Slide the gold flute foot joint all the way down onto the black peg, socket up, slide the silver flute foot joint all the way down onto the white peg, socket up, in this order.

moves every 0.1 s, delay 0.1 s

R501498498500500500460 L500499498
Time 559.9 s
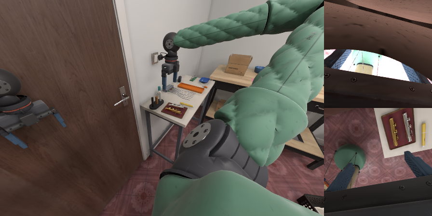C537 R512572400500600500556500583110e624489348 L386588319500600500556500583110e335584217

R503501498501500501460
R507506499502500503460
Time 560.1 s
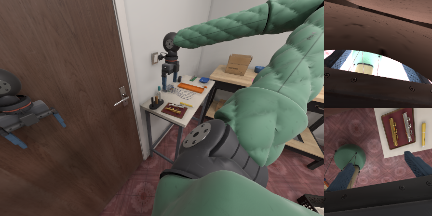C537 R512572400500600500556500583109e624489348 L386588319500600500556500583110e335584217

R514514499504499506460 L501498499
R522523500506499509466
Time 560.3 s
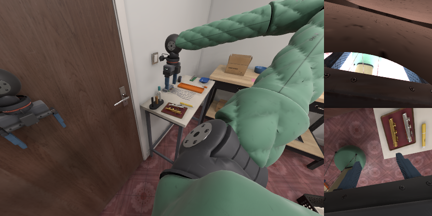C537 R514575400497600502556500583066e626490346 L386588319500600500556500583110e335584216

R529532500507499512500
R534541500509498515500
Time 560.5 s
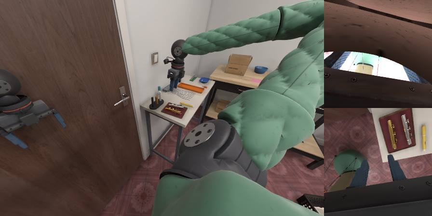C537 R519581401489599506555501583042e631492341 L386588319500600500556500583110e335584217

R536546500510498516500
R538551500511498516500
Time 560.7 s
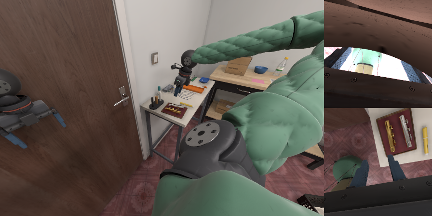C537 R526590401478597513554501584042e638495332 L386588320500600500556500583110e335584217

R535552501511498516500
R531551502511498516500
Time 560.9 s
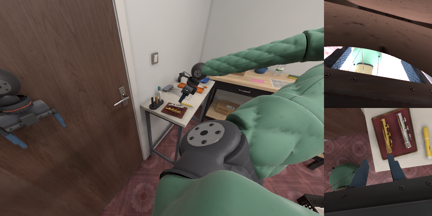C537 R534602402466592520552501585042e645501322 L385588320500600500556500583110e334584217

R526547502510498515500
R521542503508499513500
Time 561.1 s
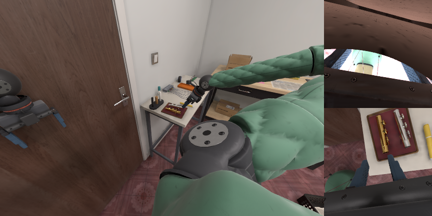C537 R540613402455585526551501586042e650507316 L385588320500600500556500583110e334584217

R514533503506499510500 L500499498
R508522502504499506500
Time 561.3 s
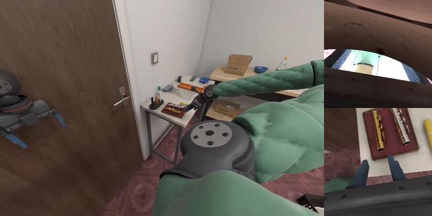C537 R544622403447579530550501587042e654515312 L385588320500600500556500583110e334584217

R504510500502500503500
R501503499
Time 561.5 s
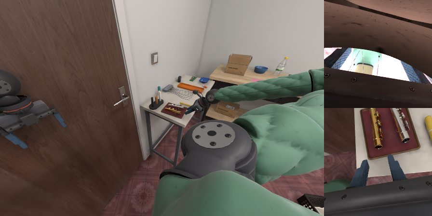C537 R545626404443576532549500587042e656522311 L385588320500600500556500583110e334585217

hold
hold
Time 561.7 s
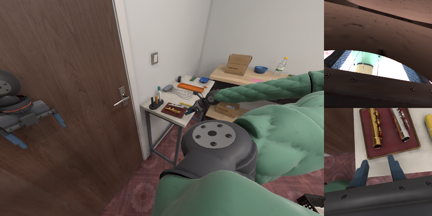C537 R545627404443576532550501587042e657523311 L385588320500600500556500583110e334585217

R501498499
hold
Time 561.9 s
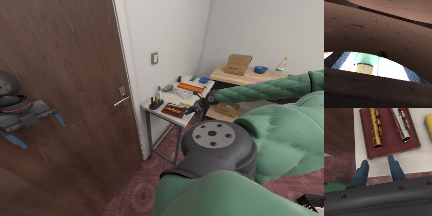C537 R545627404443576532550500587042e657522311 L385588320500600500556500583110e334585217

hold
R501497498
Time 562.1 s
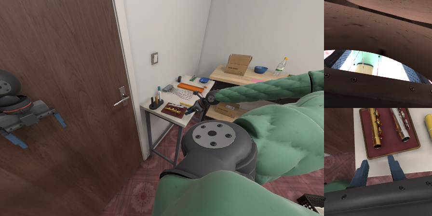C537 R545627404443576532550501587042e657523311 L385588320500600500556500583110e334585217

R501496498
R501497498
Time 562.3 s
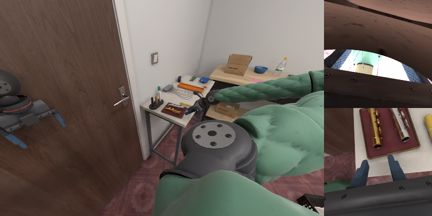C537 R545627404443576532550501587042e657522310 L385588320500600500556500583110e334585217

hold
hold
R494502503
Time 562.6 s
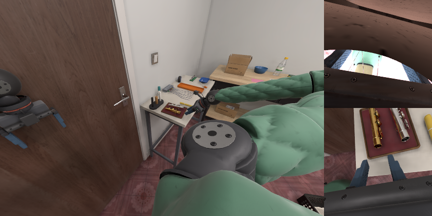C537 R546626404443576532550500587042e657522310 L385588320500600500556500583110e334585217

R486506508e491497531
R481509512501501500500e486497540
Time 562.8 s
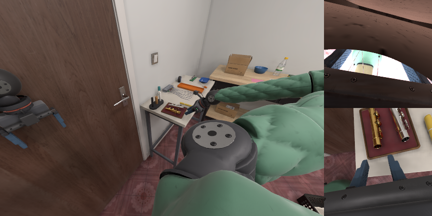C537 R545627405443576532550500587042e656522312 L385588320500600500556500583110e334585217

R479511513e485499542
R481511511e487504537
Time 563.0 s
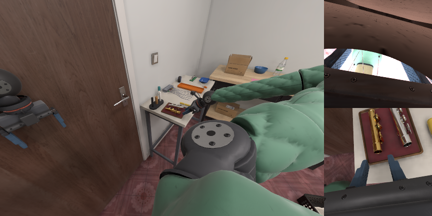C537 R541629407443576533550500587042e654521319 L385588320500600500556500583110e334585217

R485510508e491509530
R490508504
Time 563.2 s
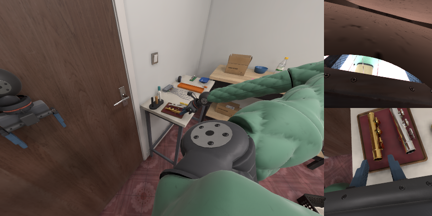C537 R536632410444576533550500586042e651521326 L385588320500600500556500583110e335584217

R494506502
hold
